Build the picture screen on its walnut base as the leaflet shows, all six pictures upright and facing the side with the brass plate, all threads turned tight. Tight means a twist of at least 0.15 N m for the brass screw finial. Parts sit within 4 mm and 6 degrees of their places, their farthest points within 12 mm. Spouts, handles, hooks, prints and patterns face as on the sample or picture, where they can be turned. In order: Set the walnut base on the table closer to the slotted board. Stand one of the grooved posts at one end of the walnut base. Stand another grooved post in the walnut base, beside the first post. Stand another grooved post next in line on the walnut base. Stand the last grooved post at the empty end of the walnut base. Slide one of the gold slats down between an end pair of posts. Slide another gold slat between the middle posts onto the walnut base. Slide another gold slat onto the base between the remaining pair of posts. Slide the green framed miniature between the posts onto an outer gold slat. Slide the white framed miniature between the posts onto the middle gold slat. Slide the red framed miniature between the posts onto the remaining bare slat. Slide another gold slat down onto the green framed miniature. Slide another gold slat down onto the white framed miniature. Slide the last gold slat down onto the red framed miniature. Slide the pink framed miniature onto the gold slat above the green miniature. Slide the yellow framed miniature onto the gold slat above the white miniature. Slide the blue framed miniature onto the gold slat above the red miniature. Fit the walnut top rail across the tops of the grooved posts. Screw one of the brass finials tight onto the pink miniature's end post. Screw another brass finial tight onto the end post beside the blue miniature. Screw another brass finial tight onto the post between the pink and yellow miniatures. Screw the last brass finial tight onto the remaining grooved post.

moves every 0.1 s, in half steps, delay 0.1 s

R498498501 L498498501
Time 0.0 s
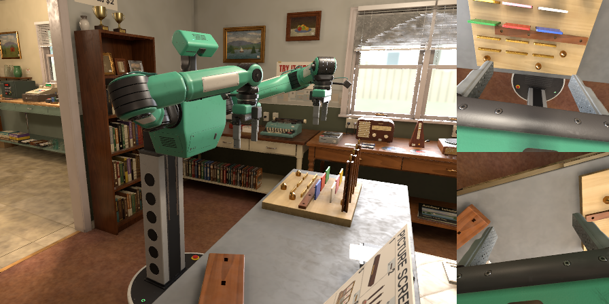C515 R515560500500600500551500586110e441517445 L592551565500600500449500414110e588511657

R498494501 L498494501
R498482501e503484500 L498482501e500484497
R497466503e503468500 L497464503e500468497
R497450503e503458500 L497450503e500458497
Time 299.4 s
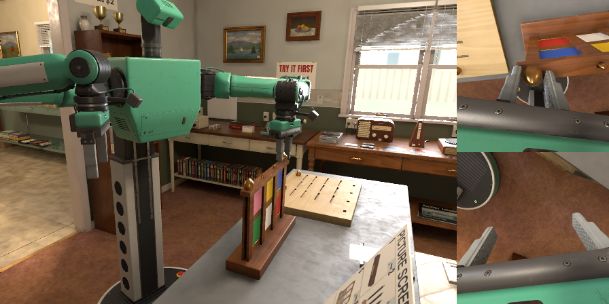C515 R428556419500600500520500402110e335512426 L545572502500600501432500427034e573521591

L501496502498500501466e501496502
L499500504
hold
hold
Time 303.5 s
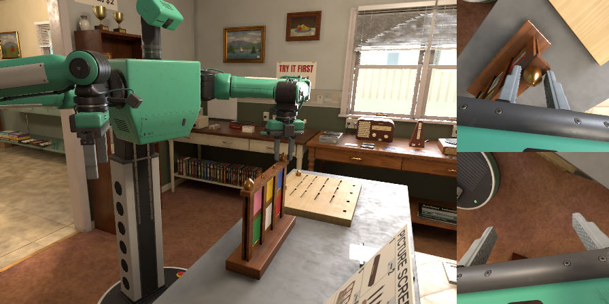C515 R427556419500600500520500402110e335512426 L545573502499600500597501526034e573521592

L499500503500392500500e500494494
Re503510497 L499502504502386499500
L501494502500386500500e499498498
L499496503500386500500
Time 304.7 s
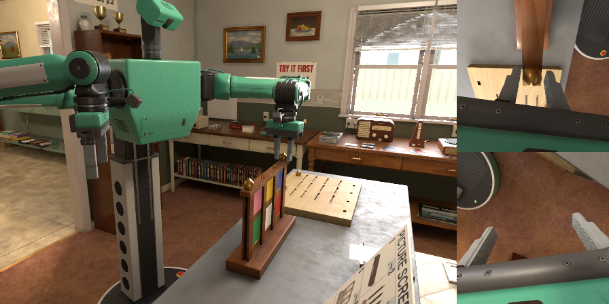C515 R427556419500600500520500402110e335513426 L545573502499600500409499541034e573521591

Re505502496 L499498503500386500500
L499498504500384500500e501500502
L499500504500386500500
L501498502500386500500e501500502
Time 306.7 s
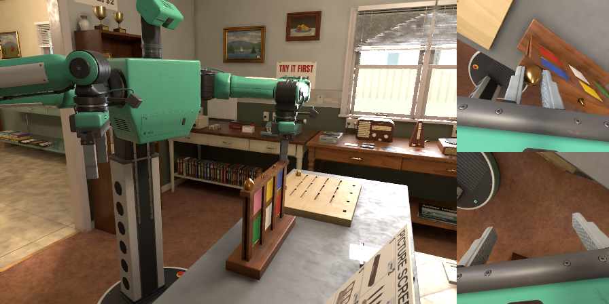C515 R427556419500600500520500402110e335513426 L545573502499600501487501401024e573521591

L499498503500604500500e501496497
Re505506496 L501498502500608500500
L501498502500608500500
L501498502497610499500
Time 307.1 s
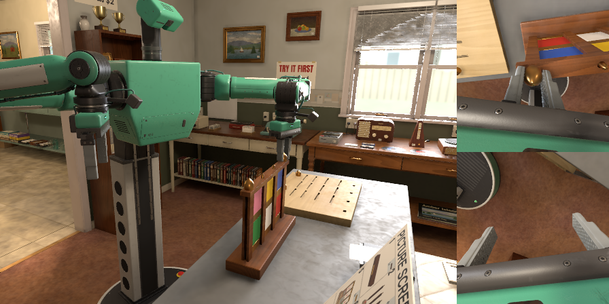C515 R428556419500600500520500402110e335513426 L545573502499600501417500444024e573520591

L499498504497608499500
L499498504500608500500
L499498504500608500500
L499498503500610500500
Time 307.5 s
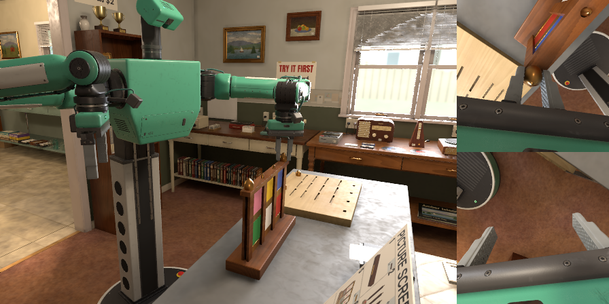C515 R427556419500600500520500402110e335513426 L545573502499600500401499510024e573521591

L499498503500610500500e499498498
Re503502497 L499498503500608500500
L499498503500608500500e501492497
Re503510497 L499498504500610500500
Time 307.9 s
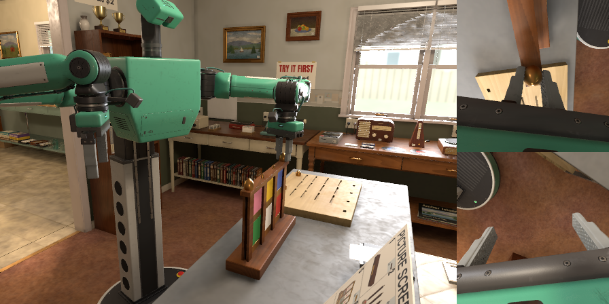C515 R427557419500600500520500402110e335512426 L545573502499600500438499578024e573521591

L501498502500610500500
L501498502500608500500
L499498504498600501500
L499498504498584501500
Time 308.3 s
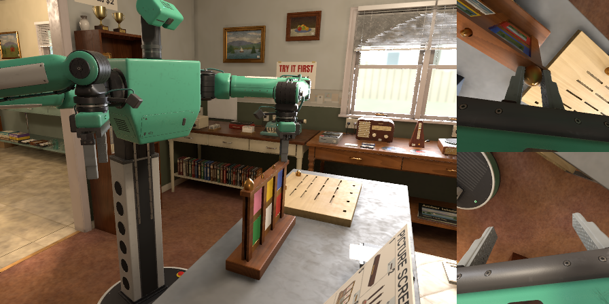C515 R427556419500600500520500402110e335514426 L545573502499600501512499599024e573519591

L501498504500566500500
L501498502500550500500
L501498502500538500500
L499498504500530500500
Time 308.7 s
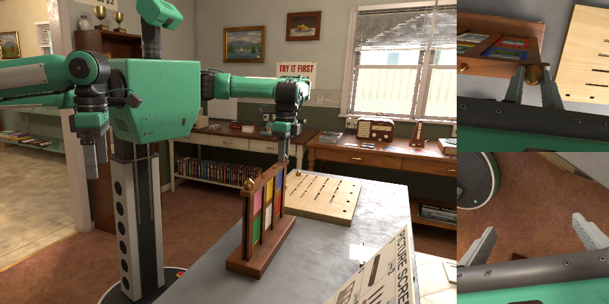C515 R427556419500600500520500402110e335514426 L545573502500600501553500585024e573520591

L499498504498522501500
L499498504498514501500
L499498504500510500500
L499498504500510500500
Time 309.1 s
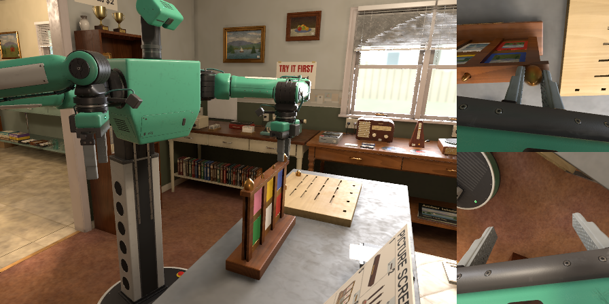C515 R427556419500600500520500402110e335514426 L545573502500600500564500577024e573520591

L499498504500510500500
L501498504500508500500
L501498504500508500500
L501498504500510500500
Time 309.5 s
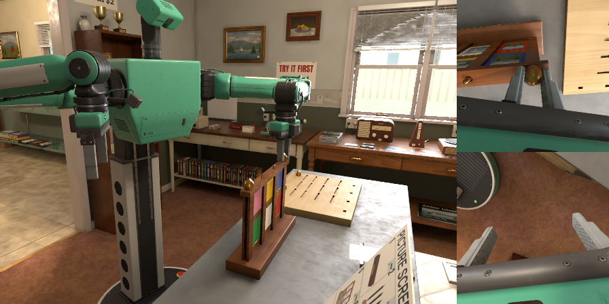C515 R427556419500600500520500402110e335514426 L545573502500600500569500572024e573521591

L499498504500510500500
L499498504500508500500
L499498504500510500500
L501498504500510500500
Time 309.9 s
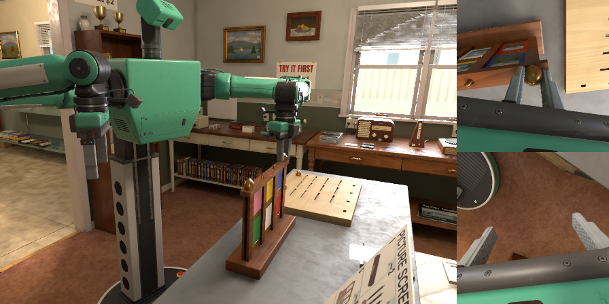C515 R427556419500600500520500402110e335514426 L545573502500600500573500568024e573521591

L501498504500510500500
L499498504500498500500
L499498504500496500500
hold
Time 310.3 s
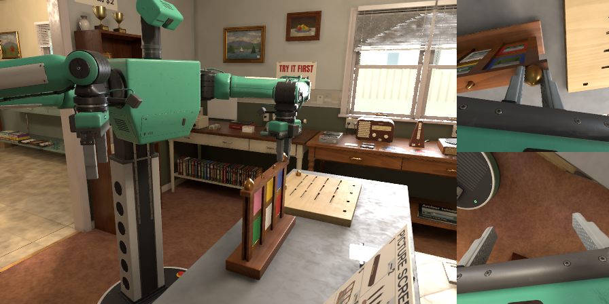C515 R427556419500600500520500402110e335514426 L545573502500600500574500567024e573521591

hold
hold
L501498504500538500500
L501498504500570500500
L499498504500556500500
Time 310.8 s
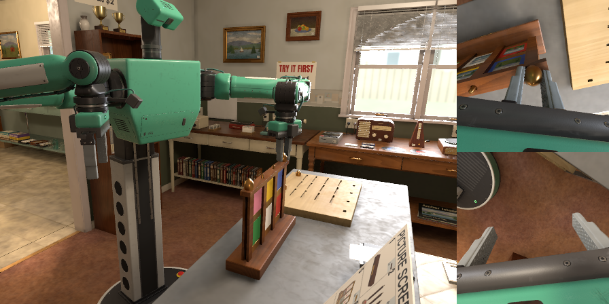C515 R427556419500600500520500402110e335514426 L545573502500600500584500554024e573521591

L499498504500524500500
L501498504500508500500
hold
hold
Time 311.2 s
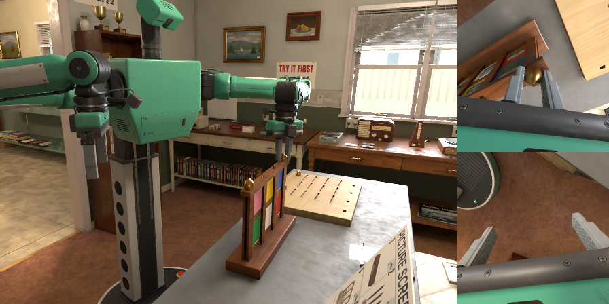C515 R427556419500600500520500402110e335514426 L545573502500600501592500539025e573521591

L501498502500502500513
hold
hold
hold
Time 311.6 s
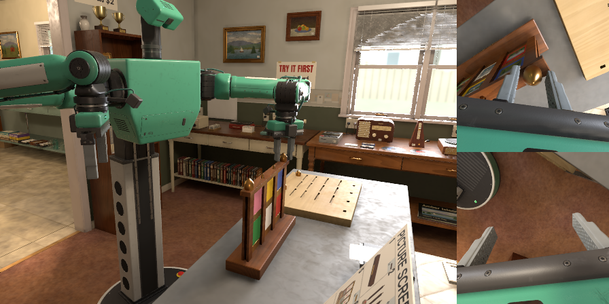C515 R428556419500600500520500402110e335514426 L545573502499600501592500539038e573521591

L499496504
L499480504
L499462504
L500454506500496500500
L501460510500492500504e503480503
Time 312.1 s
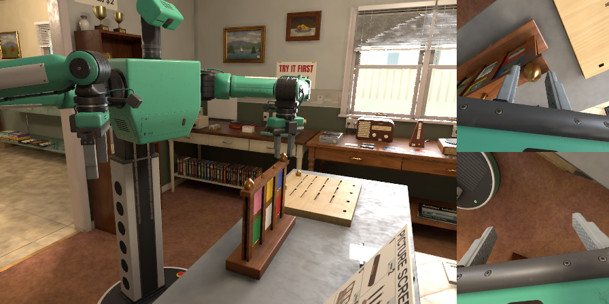C515 R428556419500600500520500402110e335514426 L545569502499600501592500538038e573519591

L503472518500482500500e502484514
Re504496499 L506480525500474500500e503488522
L506488534500468500500
L506494538500464500500
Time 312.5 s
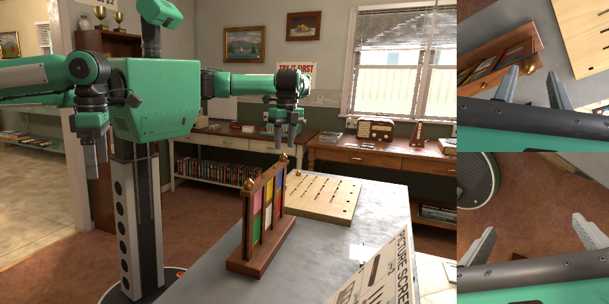C515 R427556419500600500520500402110e335513426 L546563505500600501587500549042e574516594

L508496539500462500500
L508500539500462500500
L508500539500460500500
L508500539500460500500
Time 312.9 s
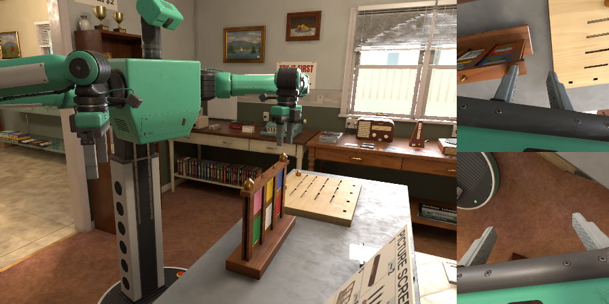C515 R427556419500600500520500402110e335513426 L548562514500600500568500573042e574516604

L508506539500462500500
L508512539500462500500e497502539
L508522539500462500500e497504539
L508530537500462500500e497508537
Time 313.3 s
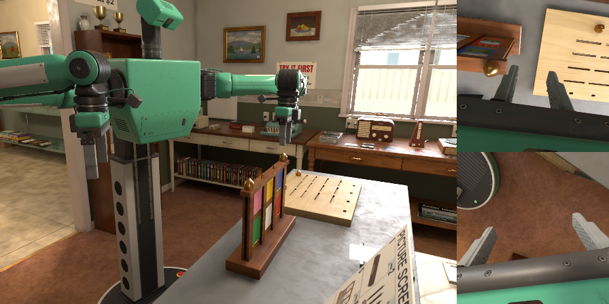C515 R428556419500600500520500402110e335513426 L550564522500600500544500590042e573517613

L508536537500462500500
L508536539500462500500
L508536539500462500500
L506538540500462500500
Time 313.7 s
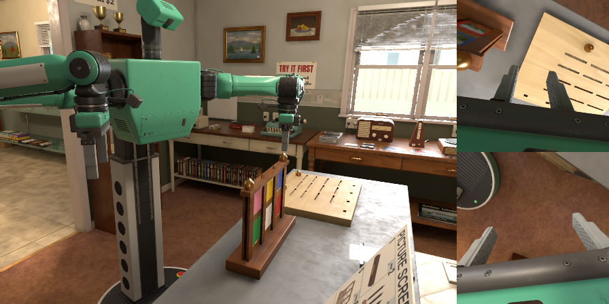C515 R428556419500600500520500402110e335513426 L552572529499600500517500599042e572520621

L508536539500462500500
L508538537500460500500
L508536537500460500500
L506538540500462500500
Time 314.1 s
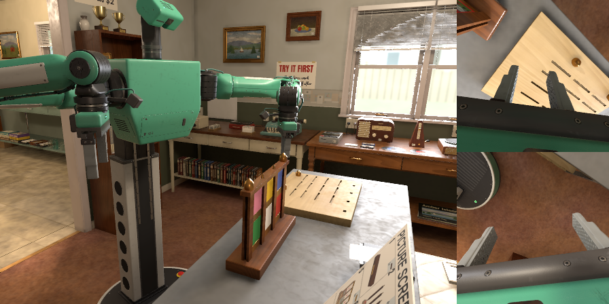C515 R428556419500600500520500402110e335513426 L553579536499600500492500600042e570522628

L508536539500462500500
L506536538500462500500
L508536537500462500500
L508538537500462500500
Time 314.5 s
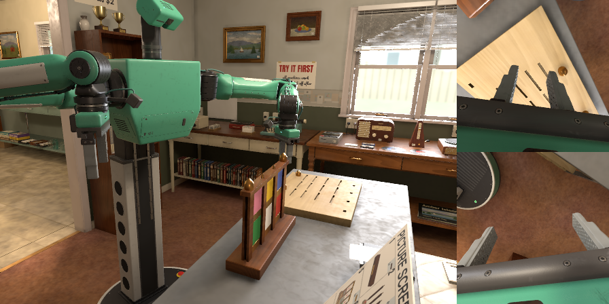C515 R428556419500600500520500402110e335513426 L555587544499600500464500593042e568525636

L508538537500462500500e487498533
L508536539500462500500e486500529
L508536539500462500500e486504528
L506538538500462500500
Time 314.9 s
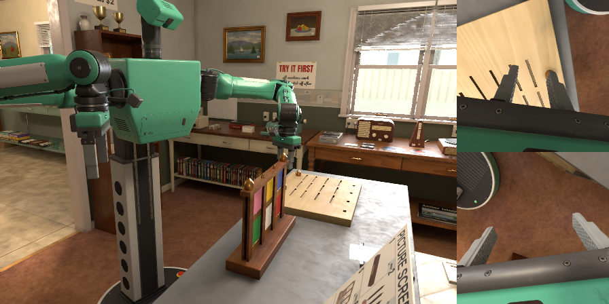C515 R428556419500600500520500402110e335513426 L557596552499600500437500577042e564526645

L508536537500462500500
L508536537500462500500
L508536539500460500500
L506536538500462500500
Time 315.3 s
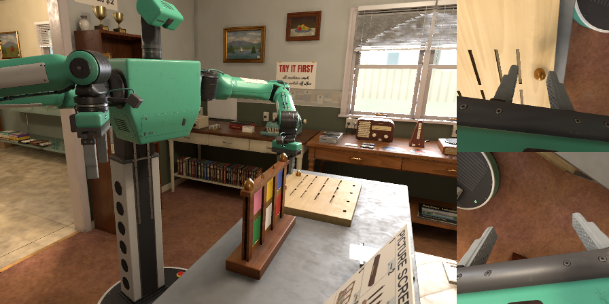C515 R428556419500600500520500402110e335513426 L559605560499600500417499556042e560527652

L507534536500464500500
L506532534500466500500
L505528530500470500500
L503522524500476500500
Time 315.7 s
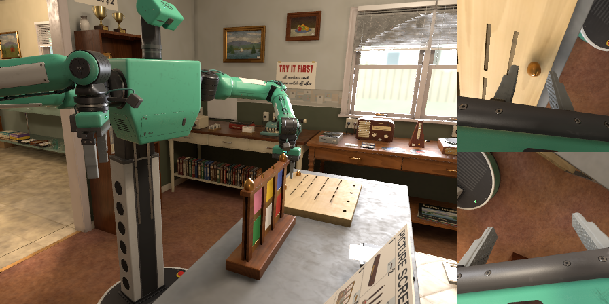C515 R428556419500600500520500402110e335513426 L560612567499600500405499533042e557527656

L502514518500484500500
L501508510499490498500
L500504506
L499500503500498500500
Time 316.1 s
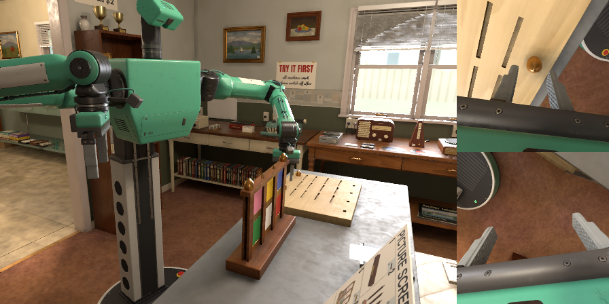C515 R428556419500600500520500402110e335513426 L561615570499600499402499522042e556527658

hold
hold
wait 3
L497498499
hold
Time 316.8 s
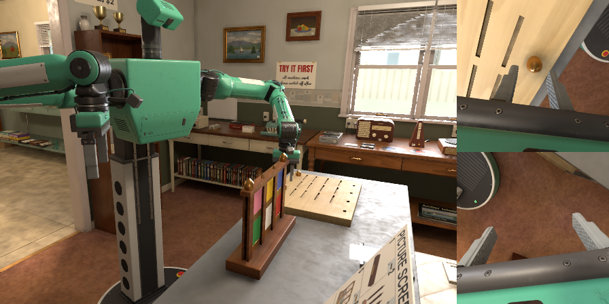C515 R428556419500600500520500402110e335513426 L561615570499600499402499521042e556527658

hold
hold
L496514501
L494528502
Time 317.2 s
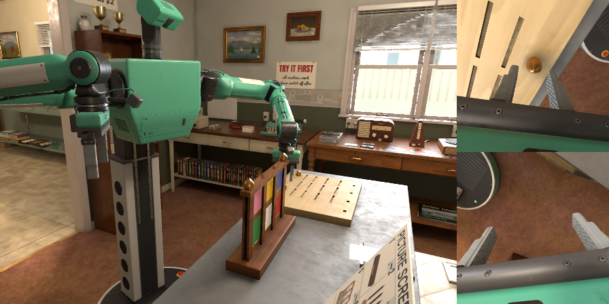C515 R428556419500600500520500402110e335513426 L561616570499600499402499521042e557527657

L494534502
L496532501
L499526503
L498518501
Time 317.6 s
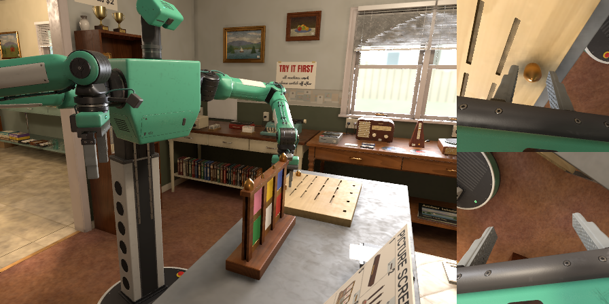C515 R428556419500600500520500402110e335513426 L560623570499600499402499521042e557529656

L498508501
hold
hold
L499498503500502500460
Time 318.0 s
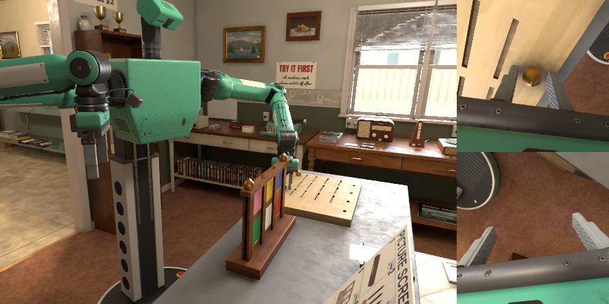C515 R428556419500600500520500402110e335513426 L560624570499600499402499521042e558530655

L501498502500502500460
L501498502500500500473
hold
L498498501
hold
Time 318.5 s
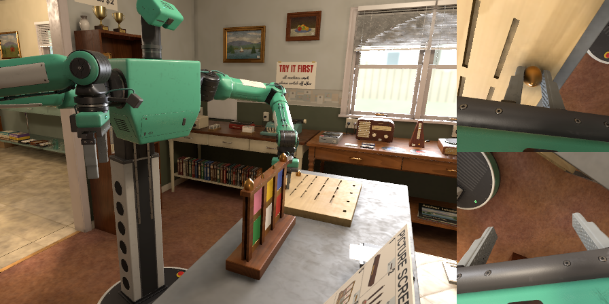C515 R428556419500600500520500402110e335513426 L560624570499600499402499522025e558530655

hold
L497478499500498500500
L496458495500496500500
L492448482500486500500
L487448466500478500500e514492479
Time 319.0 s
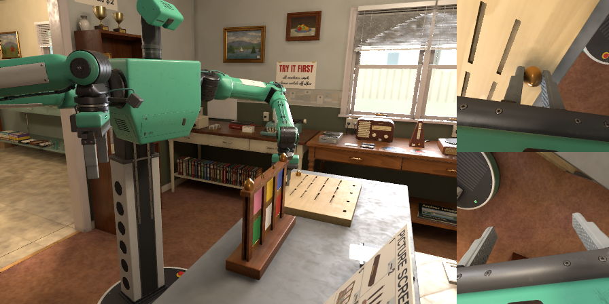C515 R428556419500600500520500402110e335513426 L559618568499600499402499517025e558529656

L484444450500470500500
L483438445500464500500
L480436441500460500500
L480434441500460500500
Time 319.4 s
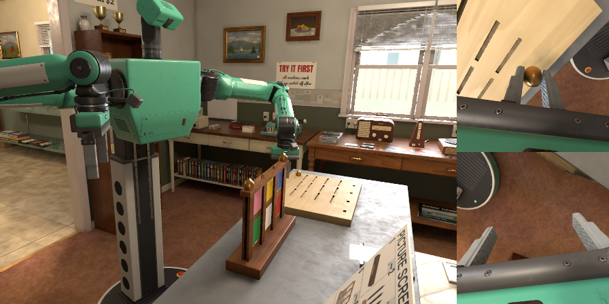C515 R428556419500600500520500402110e335513426 L557607559499600500400499496025e561528650

L480434441500462500500
L480434441500462500500
L480434441498460501500
L480434441498460501500
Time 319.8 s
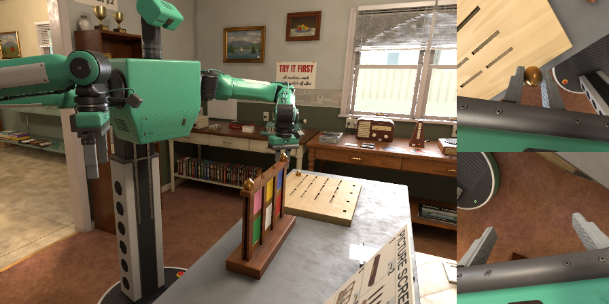C515 R428556419500600500520500402110e335513426 L553593546499600500405499468025e566528639

L478434442500460500500e524484436
L480434441500462500500
L480434441500462500500
L480434443500460500500
